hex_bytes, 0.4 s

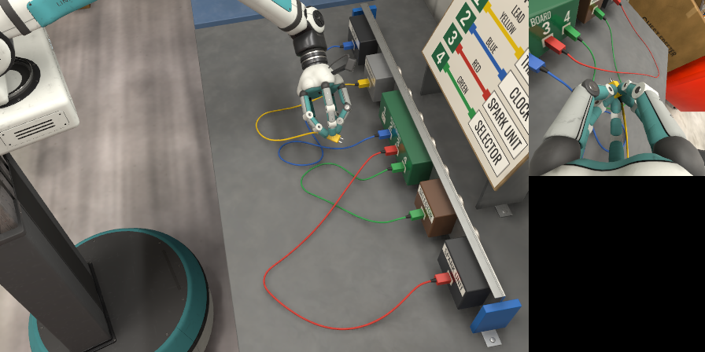R 85 910 804, 18 50 -85, -97 24 -6, 12, tips 0 -12 145, 13 -4 148, 10 11 146, -9 10 146, -12 -3 147. Base. Camera 1016, -6 80 60, 100 7 0

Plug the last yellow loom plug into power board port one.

64363F6FAA6A90157DFFF8008008007F38007F57FF7FF7FD80C7F37F281A7FF7F3800800800
